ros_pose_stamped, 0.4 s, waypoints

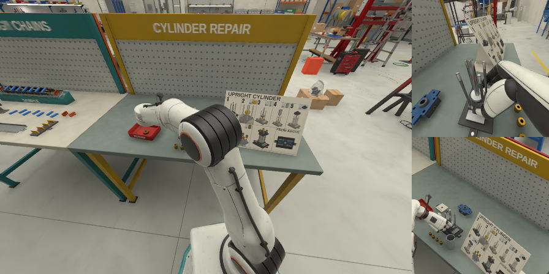R 673 131 75, 61 -21 -77, -32 -95 1, 29, tips 21 32 176, 21 101 178, 9 64 89, -15 61 80, -31 60 72. Base. Camera 23 145 589, 72 -11 -69, -16 -99 0
pose: {position: {x: 0.6728, y: 0.1309, z: 0.0752}, orientation: {x: 0.928, y: -0.150, z: 0.337, w: 0.057}}
gripper: {position: 0.0294}
thumb: {thumb_x: 0.0208, thumb_y: 0.0317, thumb_z: 0.1763}
index: {index_x: 0.0209, index_y: 0.1006, index_z: 0.1782}
middle: {middle_x: 0.0092, middle_y: 0.0643, middle_z: 0.0886}
ring: {ring_x: -0.0146, ring_y: 0.0606, ring_z: 0.0797}
little: {little_x: -0.0312, little_y: 0.0596, little_z: 0.0723}
base: {forward: 0.0000, left: 0.0000, turn_left: 0.000}

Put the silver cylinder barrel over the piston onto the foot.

pose: {position: {x: 0.6727, y: 0.1309, z: 0.0748}, orientation: {x: 0.928, y: -0.150, z: 0.337, w: 0.057}}
gripper: {position: 0.0484}
thumb: {thumb_x: 0.0208, thumb_y: 0.0185, thumb_z: 0.1762}
index: {index_x: 0.0209, index_y: 0.1144, index_z: 0.1782}
middle: {middle_x: 0.0092, middle_y: 0.0619, middle_z: 0.1024}
ring: {ring_x: -0.0145, ring_y: 0.0586, ring_z: 0.0869}
little: {little_x: -0.0306, little_y: 0.0567, little_z: 0.0803}
base: {forward: 0.0001, left: -0.0002, turn_left: 0.000}
